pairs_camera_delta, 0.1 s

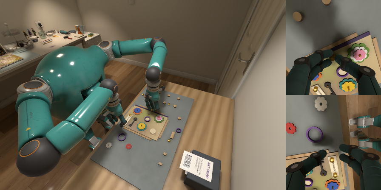R -129 143 707, 3 74 68, -82 -37 44, 26, tips 0 -23 146, 12 20 147, -12 20 147. L 55 77 792, 3 74 67, 55 55 -63, 5, tips 0 12 145, 12 -9 146, -12 -11 146. Base. Camera 641, -3 -74 -67

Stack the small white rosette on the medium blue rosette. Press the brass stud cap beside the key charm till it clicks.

R: position x=-19 y=+32 z=-34 rotation rx=-0.1 ry=-0.3 rz=-0.2 grip=-1 thumb thumb_x=+0 thumb_y=+0 thumb_z=+0 index index_x=+0 index_y=+0 index_z=+0 middle middle_x=+0 middle_y=+0 middle_z=+0 | L: position x=-48 y=+15 z=-21 rotation rx=+0.3 ry=+5.7 rz=+5.2 grip=-3 thumb thumb_x=+0 thumb_y=-2 thumb_z=-1 index index_x=+0 index_y=+0 index_z=+0 middle middle_x=+0 middle_y=+2 middle_z=-1 | base forward=+0 left=+0 turn_left=+0.0
